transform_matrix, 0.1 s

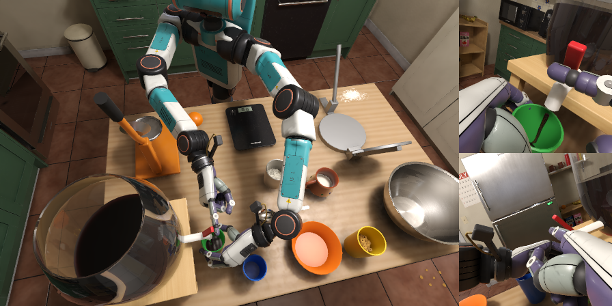R 579 439 1067, -11 88 -46, 97 21 16, 0, tips 33 78 95, 27 141 92, 5 29 74, -9 26 71, -20 29 68. L 681 424 1007, 11 -81 -58, -99 -14 0, 53, tips 15 -12 123, 21 -79 123, 4 -79 123, -12 -77 119, -28 -76 108. Camera 769 523 1694, -44 -26 -86, -55 83 3
right matrix: -0.232 0.966 -0.114 0.579 0.425 0.206 0.882 0.439 0.875 0.156 -0.458 1.067; gripper: 0.000; thumb: 0.033 0.078 0.095; index: 0.027 0.141 0.092; middle: 0.005 0.029 0.074; ring: -0.009 0.026 0.071; little: -0.020 0.029 0.068
left matrix: 0.084 -0.990 0.113 0.681 -0.569 -0.141 -0.810 0.424 0.818 0.004 -0.575 1.007; gripper: 0.053; thumb: 0.015 -0.012 0.123; index: 0.021 -0.079 0.123; middle: 0.004 -0.079 0.123; ring: -0.012 -0.077 0.119; little: -0.028 -0.076 0.108

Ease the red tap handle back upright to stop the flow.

right matrix: -0.232 0.966 -0.113 0.579 0.425 0.205 0.882 0.438 0.875 0.157 -0.458 1.068; thumb: 0.033 0.079 0.095; index: 0.027 0.142 0.090; ring: -0.009 0.027 0.071; little: -0.018 0.030 0.069
left matrix: 0.084 -0.990 0.113 0.681 -0.569 -0.141 -0.810 0.423 0.818 0.004 -0.575 1.008; gripper: 0.038; thumb: 0.016 -0.023 0.121; index: 0.021 -0.073 0.123; middle: 0.004 -0.075 0.122; ring: -0.012 -0.075 0.120
